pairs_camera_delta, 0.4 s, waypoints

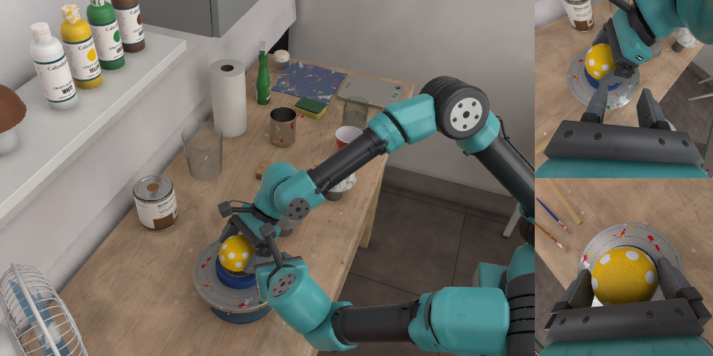R -63 168 1169, -52 81 26, -57 -56 61, 94. L 10 177 1055, -22 -15 96, 97 -16 19, 46. Camera 1070, 0 -74 -68

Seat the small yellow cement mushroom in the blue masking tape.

R: position x=+19 y=-51 z=-29 | L: position x=+0 y=+0 z=+0
